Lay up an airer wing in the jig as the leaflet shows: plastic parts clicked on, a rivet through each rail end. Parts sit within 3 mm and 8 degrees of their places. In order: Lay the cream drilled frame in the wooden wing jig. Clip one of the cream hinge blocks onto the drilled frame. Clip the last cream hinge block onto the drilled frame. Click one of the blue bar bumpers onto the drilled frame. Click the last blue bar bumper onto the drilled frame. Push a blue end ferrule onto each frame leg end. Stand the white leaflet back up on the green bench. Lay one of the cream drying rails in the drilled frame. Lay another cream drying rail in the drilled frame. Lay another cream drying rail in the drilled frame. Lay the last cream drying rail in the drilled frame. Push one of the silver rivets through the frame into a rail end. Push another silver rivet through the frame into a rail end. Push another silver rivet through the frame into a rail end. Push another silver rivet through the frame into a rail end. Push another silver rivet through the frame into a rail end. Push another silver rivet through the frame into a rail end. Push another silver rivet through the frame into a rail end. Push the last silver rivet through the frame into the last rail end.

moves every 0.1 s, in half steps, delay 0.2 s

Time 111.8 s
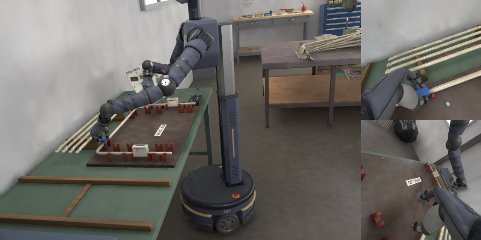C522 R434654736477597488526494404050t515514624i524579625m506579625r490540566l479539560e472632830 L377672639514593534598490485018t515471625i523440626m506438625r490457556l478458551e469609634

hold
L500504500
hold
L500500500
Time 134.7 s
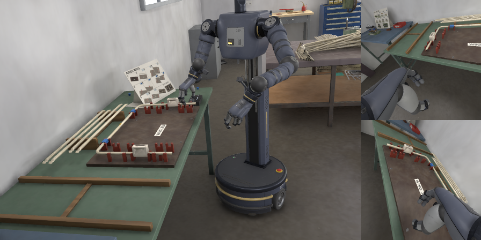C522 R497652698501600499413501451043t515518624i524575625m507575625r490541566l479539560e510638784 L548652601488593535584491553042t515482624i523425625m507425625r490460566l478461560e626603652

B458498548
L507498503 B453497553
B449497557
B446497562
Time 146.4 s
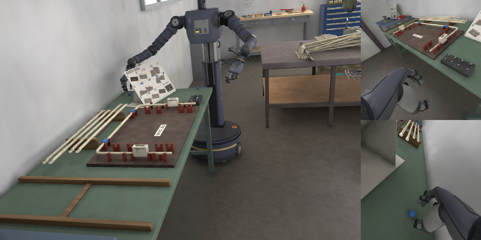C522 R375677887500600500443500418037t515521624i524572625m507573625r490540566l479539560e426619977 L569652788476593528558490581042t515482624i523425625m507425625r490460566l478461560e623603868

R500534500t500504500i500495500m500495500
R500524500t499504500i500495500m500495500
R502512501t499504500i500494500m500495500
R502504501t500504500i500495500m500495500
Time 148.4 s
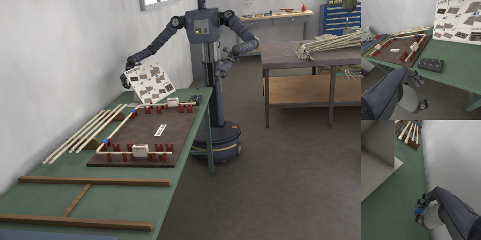C522 R375670887500600500443500418011t515532624i524558626m506559625r490540558l479540553e424617978 L555653813488597521586499551038t515479624i523427625m507426626r490460566l479461559e630610876

L431512616486546499500e492516509
R500500500 L431514616487542500500e486518507
Rr500502499 L432516615487538500500
L432520615490532500500
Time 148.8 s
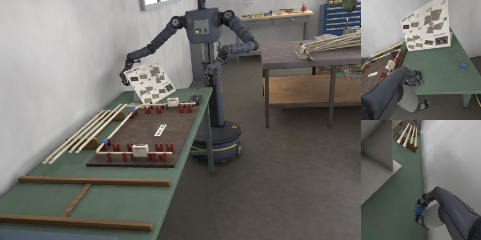C522 R375665887500600500443500418011t515532624i524558626m506559625r490541557l478542551e423615979 L541656837496599512599501517038t515480624i523426625m507426626r490460566l479461559e630614879

L433522613493528499500
L435524612493526499500
L438530604493524499500
L456550575494518501500
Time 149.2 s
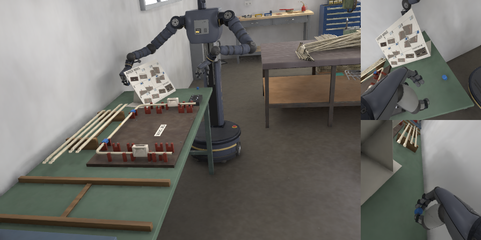C522 R375665887500600500443500418011t515532624i524558626m506559625r490543556l478542551e423615979 L526660861499600504600501492038t515480624i523426625m507426626r490460566l479461559e624619881

L476566542497510500500
L492562516
L499540504
L502520501
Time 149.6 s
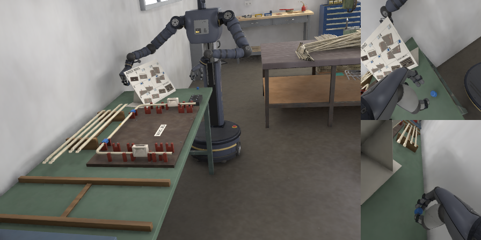C522 R375665887500600500443500418011t515532624i524558626m506559625r490543556l478542551e423615979 L516670878500600500598500479038t515480624i523426625m507426626r490460566l479461559e617626885

hold
hold
hold
L500512497t500496500i500504500m500506499
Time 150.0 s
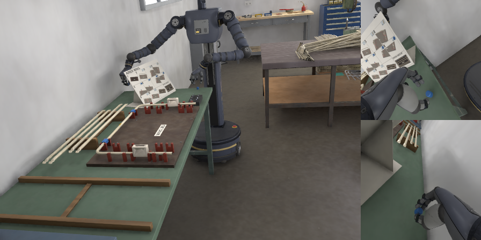C522 R375665887500600500443500418011t515532624i524558626m506559625r490543556l478542551e423615979 L516676878500600500598500478038t515480624i523426625m507426626r490460566l479461559e616628886

L500526497
L500538500t500496500m500506499
L500542500t500496500i500503500m500505500
L500536500i500503500m500504500
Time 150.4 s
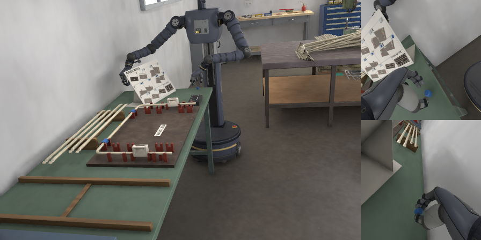C522 R375665887500600500443500418011t515532624i524558626m506559625r490543556l478542551e423615979 L516680878500600500598500478030t515476624i523430625m507432625r490460566l479461559e616629887

L500524500t500496500i500503500m500504500
L500512500t500496500i500503500m500505500
Lt500496500i500503500
Lt500496500i500503500m500505500
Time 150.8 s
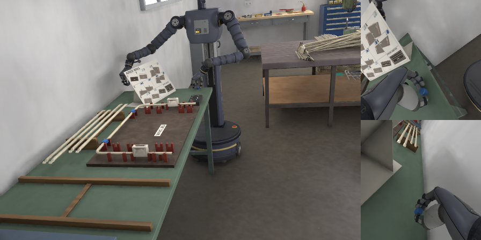C522 R375665887500600500443500418011t515532624i524558626m506559625r490543556l478542551e423615979 L516686878500600500598500478021t515472624i523434625m507437625r490460566l479461559e615630889

Lt500496500i500504500m500505500
Lt499496500m500505500
Rt502511497i498493497m500495498 Lt499501500i500504501m500499500
Li500504500
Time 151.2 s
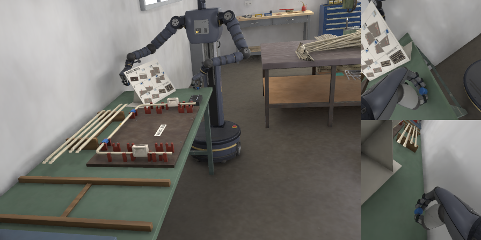C522 R375665887500600500443500418011t515532624i524558626m506559625r490543556l478542551e423615979 L516686878500600500598500478014t516469625i523438625m507441626r490460566l479461559e615630889

Li500505500
R500496500 Li500506500
R500474500 L500490500t501496499i500501499m499502499
R500450500 L500476500t501491498i500501499m499504499r500500498l500499498
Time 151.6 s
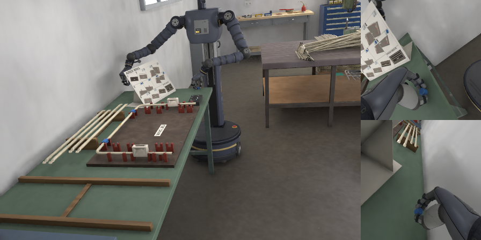C522 R375665887500600500443500418011t515532624i524558625m507559625r490543556l478542551e423615979 L516686878500600500598500478015t515471625i524442626m507440626r490460566l479461559e615630889

R500438500 L500456500m500503499r500500497l500500498
R500442500 L500436500t501494499i499502499l500500497
R500462500 L501420498t501494499i499504499m500503499r500500497l500500497
L500412500t501493498i499505498m500504498r500500497
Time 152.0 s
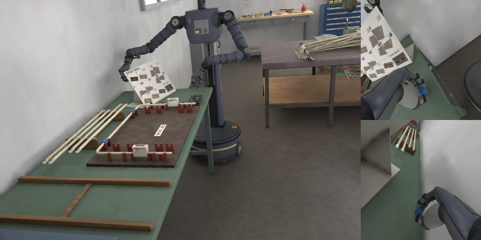C522 R375655887500600500443500418011t515532624i524558625m507559625r490543556l478542551e421612980 L516679878500600500598500478012t515468624i524441626m506441625r490460564l479461558e616629888

L500406500t501492498l501499498
L500408500t501490497i499505498m500504498r500500497l501499498
L500428500t501489497i499505498m499504498l500499498
L500454500i499506498r499500497l500500498
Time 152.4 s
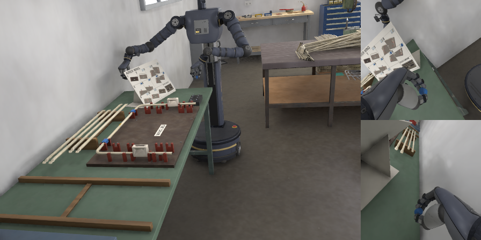C522 R375652887500600500443500418011t515532624i524558625m507559625r490543556l478542551e420610980 L516660878500600500598500479012t515468624i524441625m507442625r491460561l479460555e617625883

L500478500t500491498i499505499r499499498l500499498
Lt500493498i499504499m500503499
Ll500499499
Lr500498499
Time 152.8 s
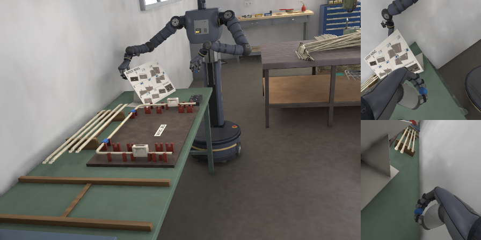C522 R375652887500600500443500418011t515532624i524558625m507559625r490543556l478542551e420610980 L516652878500600500598500478011t515468624i524441625m506442625r490459558l479459552e616622879

B499500500
B492500504
B478500511
B463499519
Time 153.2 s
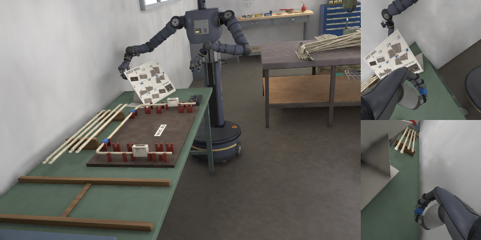C522 R375652887500600500443500418011t515532624i524558625m507559625r490543556l478542551e420610980 L516652878500600500598500478012t515468624i523441625m506442625r490458557l478459551e615622879

R505492509 L505496509497500500500 B451499526
R506492508 B444498529
R503496503 B442498529
L500500500 B445498527
